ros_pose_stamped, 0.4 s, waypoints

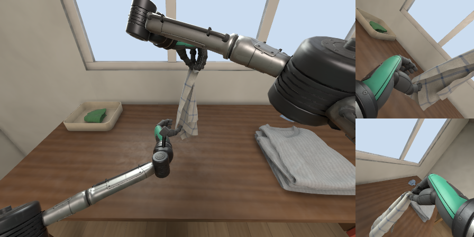R 618 -51 1227, 34 -29 -90, 47 -77 43, 0, tips 16 40 126, 21 51 126, 3 46 125, -13 47 122, -28 49 109. L 618 13 972, 78 -61 -17, -62 -79 -1, 39, tips 15 -20 124, 21 -73 126, 4 -74 125, -13 -75 121, -28 -76 109. Base. Head 0 32. Camera 122 0 1368, 81 0 -59, 0 -100 0
right_pose: {position: {x: 0.6181, y: -0.0512, z: 1.2266}, orientation: {x: 0.933, y: 0.278, z: 0.127, w: 0.191}}
right_gripper: {position: 0.0000}
right_thumb: {thumb_x: 0.0158, thumb_y: 0.0403, thumb_z: 0.1256}
right_index: {index_x: 0.0211, index_y: 0.0513, index_z: 0.1259}
right_middle: {middle_x: 0.0034, middle_y: 0.0462, middle_z: 0.1250}
right_ring: {ring_x: -0.0126, ring_y: 0.0470, ring_z: 0.1217}
right_little: {little_x: -0.0280, little_y: 0.0490, little_z: 0.1092}
left_pose: {position: {x: 0.6180, y: 0.0133, z: 0.9721}, orientation: {x: 0.722, y: -0.251, z: 0.610, w: 0.207}}
left_gripper: {position: 0.0389}
left_thumb: {thumb_x: 0.0151, thumb_y: -0.0200, thumb_z: 0.1244}
left_index: {index_x: 0.0208, index_y: -0.0733, index_z: 0.1255}
left_middle: {middle_x: 0.0039, middle_y: -0.0744, middle_z: 0.1250}
left_ring: {ring_x: -0.0126, ring_y: -0.0747, ring_z: 0.1214}
left_little: {little_x: -0.0276, little_y: -0.0758, little_z: 0.1093}
base: {forward: 0.0000, left: 0.0000, turn_left: 0.000}
head: {pan: 0.000, tilt: 0.559}

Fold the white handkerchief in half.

right_pose: {position: {x: 0.6182, y: -0.0514, z: 1.2267}, orientation: {x: 0.933, y: 0.278, z: 0.127, w: 0.191}}
right_thumb: {thumb_x: 0.0162, thumb_y: 0.0581, thumb_z: 0.1190}
right_index: {index_x: 0.0202, index_y: 0.0414, index_z: 0.1219}
right_middle: {middle_x: 0.0041, middle_y: 0.0425, middle_z: 0.1230}
right_ring: {ring_x: -0.0126, ring_y: 0.0477, ring_z: 0.1217}
right_little: {little_x: -0.0278, little_y: 0.0497, little_z: 0.1092}
left_pose: {position: {x: 0.6178, y: 0.0132, z: 0.9722}, orientation: {x: 0.722, y: -0.252, z: 0.610, w: 0.208}}
left_gripper: {position: 0.0252}
left_thumb: {thumb_x: 0.0151, thumb_y: -0.0256, thumb_z: 0.1244}
left_index: {index_x: 0.0208, index_y: -0.0641, index_z: 0.1256}
left_middle: {middle_x: 0.0039, middle_y: -0.0684, middle_z: 0.1250}
left_ring: {ring_x: -0.0126, ring_y: -0.0669, ring_z: 0.1214}
left_little: {little_x: -0.0277, little_y: -0.0678, little_z: 0.1093}
base: {forward: 0.0002, left: 0.0000, turn_left: 0.000}
